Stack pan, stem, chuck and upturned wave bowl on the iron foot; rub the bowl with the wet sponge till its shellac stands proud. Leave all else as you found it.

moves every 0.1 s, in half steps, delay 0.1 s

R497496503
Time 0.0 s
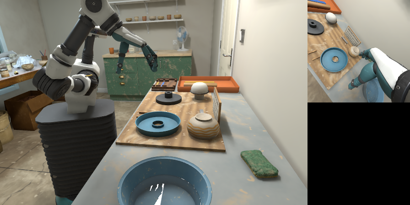C521 R483532414500600500598500522096t515488623i521606624m504606625r487607622l472604602e406541419

R497494503
R496486501e502494499
R494476500e500486497
R493466501e499476496
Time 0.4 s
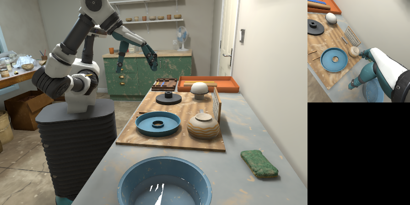C521 R483530414500600500598500522096t515488623i521606624m504606625r487607622l472604602e406540420

R495462504499500498500e496468495
R497456503e493458498
R498450501e487442500
R498442501502500499500e480426504
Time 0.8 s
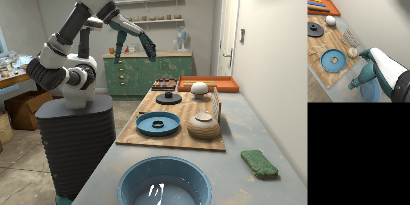C521 R482522414501600500598499522096t515488623i521606624m504606625r487607622l472604602e404532419

R497446503e486438502
R497452503e492448499
R498456501e493452498
R500458500e495456497
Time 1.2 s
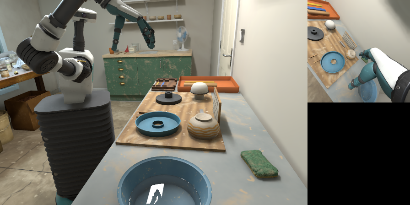C521 R482511413501600501598499522096t515488623i521606624m504606625r487607622l472604602e400517420

R500458503e495456497
R500456503e496454498
R500454503e494450500
R500454503e496452498
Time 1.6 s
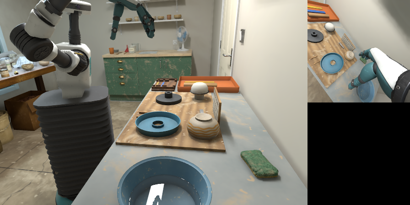C521 R482502413501600501598499522096t515488623i521606624m504606625r487607622l472604602e397503420

R500456503e496452498
R500458503e496454498
R500456503e496452501
R501458504e497454500
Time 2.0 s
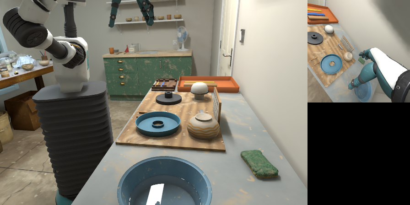C521 R482494413501600501598499522096t515488623i521606624m504606625r487607622l472604602e396495420

R503458503e497454500
R501458502e499456498
R500458503e499456498
R500460503e499458498
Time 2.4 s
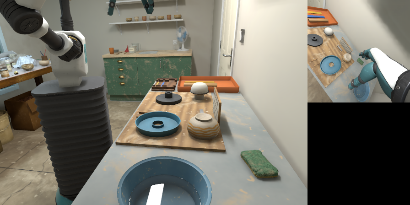C521 R482486413501600501598499522096t515488623i521606624m504606625r487607622l472604602e394484421

R501460504e500456500
R501460504e500456500
R501464504498500501500e500464497
R503462503e502462496
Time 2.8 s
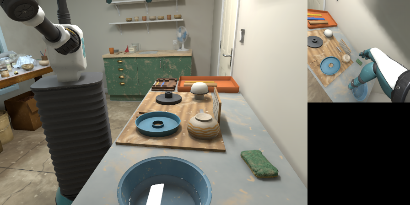C521 R482477414501600500598499522096t515488623i521606624m504606625r487607622l472604602e393472421

R503454503e502454499
R503452503e500450500
R501456504e502458499
R501458504e502460499
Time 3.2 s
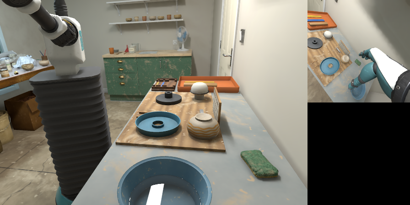C521 R482469413501600500598499522096t515488623i521606624m504606625r487607622l472604602e393464421

R503460503e503462497
R501456502e502458499
R503458503e503460497
R501460504e503464497
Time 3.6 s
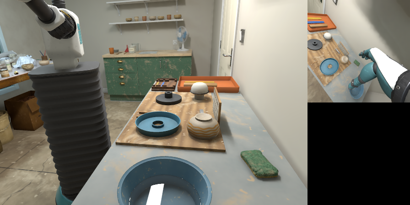C521 R482460413501600500598499522096t515488623i521606624m504606625r487607622l472604602e392452421

R501466504e505472493
R501472504e507486489
R503480503e506492492
Re506498495
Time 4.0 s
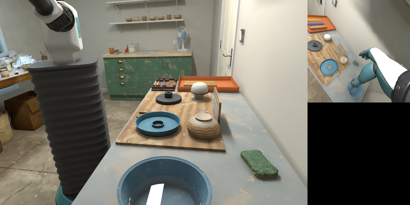C521 R482454413501600500598499522096t515488623i521606624m504606625r487607622l472604602e393448420

hold
hold
hold
hold
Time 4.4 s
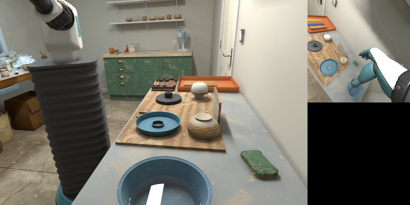C521 R483454413501600500598499522096t515488623i521606624m504606625r487607622l472604602e393448420

hold
R501498504
R507506502498496501500
R513522500500492503500
R521540497498486504500
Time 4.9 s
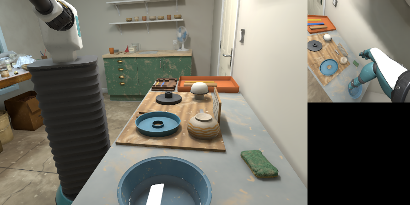C521 R483455413500600500597500524096t515488623i521606624m504606625r487607622l472604602e394449419

R529558497495482504500
R536574496495476504500
R540590497495472504500
R540604500497468505500
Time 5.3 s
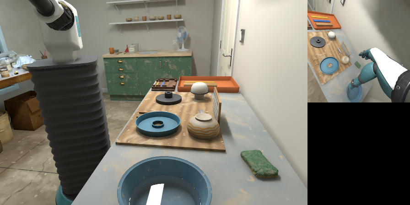C521 R489469412498600497593503538096t515488623i521606624m504606625r487607622l472604602e401459417

R541618505497466505500
R539632509495462504500
R534642515497460503500
R529648522498458504500
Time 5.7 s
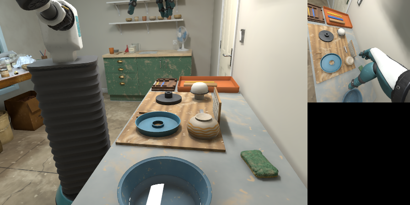C521 R497492412495600494582507557096t515488623i521606624m504606625r487607622l472604602e409471415

R523656530500458503500
R515654539501458502500
R505652543503460500500
R499646548504462499500
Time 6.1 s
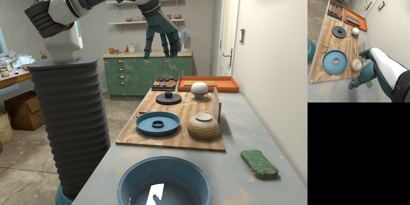C521 R503525417495600493560509579096t515488623i521606624m504606625r487607622l472604602e417491418

R493638551506464498500
R489622552505468496500
R485608550506472498500
R484592546506476498500
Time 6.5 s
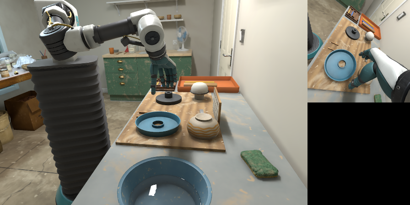C521 R502559428498600496535504594096t515488623i521606624m504606625r487607622l472604602e420512424

R485574541506480498500
R487556534503484497500
R488538526502488499500
R492520515
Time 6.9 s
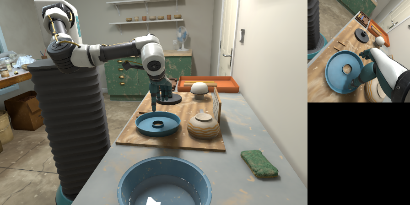C521 R499574436500600500522501598096t515488623i521606624m504606625r487607622l472604602e420521429

hold
hold
hold
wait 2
R498492504
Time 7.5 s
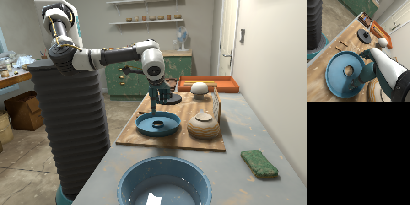C521 R499576437500600500520500598096t515488623i521606624m504606625r487607622l472604602e420522429

hold
R497494503
hold
hold
R497518503t500503501i500497501m500496500r500497500l500498501
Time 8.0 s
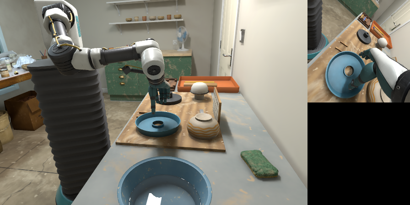C521 R499575437500600500520500598096t515488623i521606624m504606625r487607622l472604602e420521429

R496540501t500512501i500488501m500488500r500488500l500491505
R496554501m500488500r500488500l500492504
R497554500t500512500i500489500m500488500r500489500l501493503
R498546501t500511500i500489500m500488500r500488500l501489503
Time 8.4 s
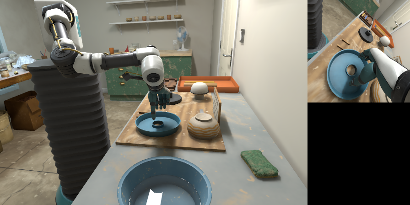C521 R498583437500600500520500598082t515498625i521595626m504596625r488596622l472597606e420525431

R498534504t500505500i500497500m500498500r500493500l500495502
R498520504t501519500i500491500m500495500r500494500l499496500
R498510501t500504500i500499500m500498500l499500499
Rt501517498i500490499m500493499
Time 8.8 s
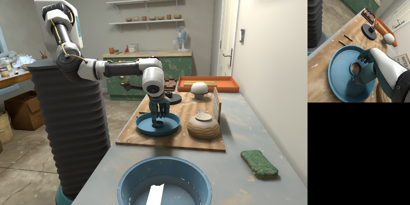C521 R498591437500600500520500598062t515510625i521586626m504588625r488586622l473586610e422529435

Rt499495500i500500499m500498500
Ri500501500
hold
R497498503t500496500
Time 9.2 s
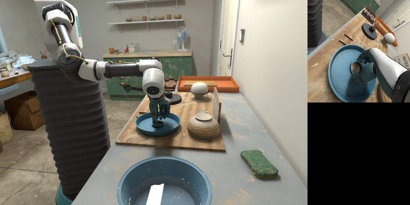C521 R498592437500600500520500598053t515514625i521582625m504583625r488584622l472586609e422530436

R497502503
R498506501
R498508501
R498508501
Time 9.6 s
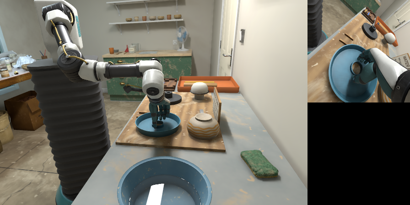C521 R498594437500600500520500598058t515510625i521583625m504583625r488584622l472586609e423531437

R500508503
R498508504
R497496503
hold
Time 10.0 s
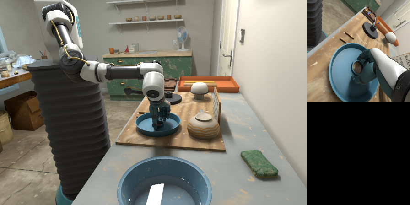C521 R498595437500600500520500598057t515510625i521583625m504583625r488584622l472586609e423531437

hold
R498496501500500500500
hold
hold
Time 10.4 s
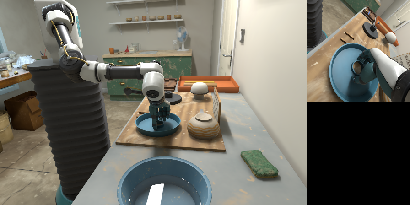C521 R498595437500600500520500598058t515510625i521583625m504584625r488584622l472586609e423531437

R498496504t500504500i500495500m500495500r500495500l500495500
R498496504500498500500t500505500
Ri500495500m500495500r500495500l500495500
Rt500504500i500495500m500495500r500495500l500495500
Rt500500499i500499500m500499500r500494500l500495500
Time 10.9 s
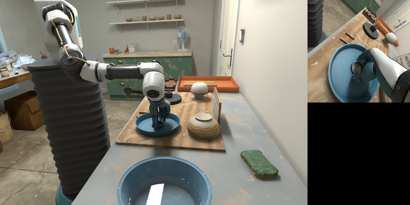C521 R498595437500600500519500598050t515514625i521579626m504579625r488579622l472581609e423531438

Rt501508499i500497499m500499499r500496500
Rt501517498i500493499m500497499
Rt501521497i500491499m500495499
R498492504t501518497i500490499m500494499
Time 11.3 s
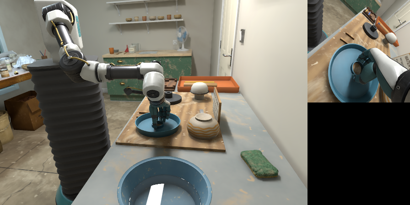C521 R498595437500600500519500598047t515516624i521577625m504579625r488574622l472576609e423531438

R498472507t501519496i499487498m500491498r500497500l500497500
R500448513499502498500
R506438537499508498500
R510442567500514500500
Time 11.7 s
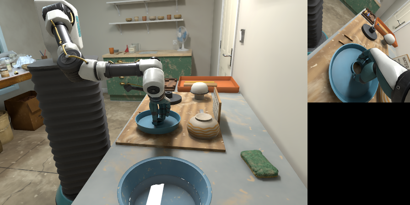C521 R499590438500600500520500598046t515517624i521577625m504579625r488572622l472573609e421529435

R516460592500518500500
R519476605500520500500
R520488609502520499500
R520490609502520499500
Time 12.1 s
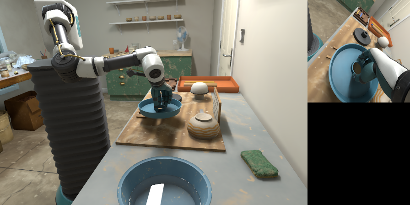C521 R502582455500600499531501595046t515517624i521577625m503579625r488571622l472573609e418531435

R521490608500520500500
R520488607500520500500
R520488609500520500500
R520488609500520500500
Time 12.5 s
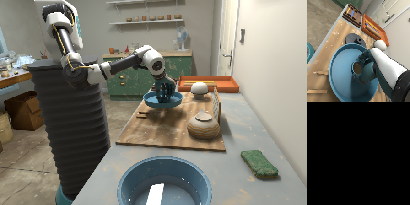C521 R507580481500600500547500588046t515517624i521577625m503579625r488571622l472573609e421547454

R520488609500520500500t500520496
R519488608500520497500
R518488603499520498500
R516490589500518500500t500520496r500497499
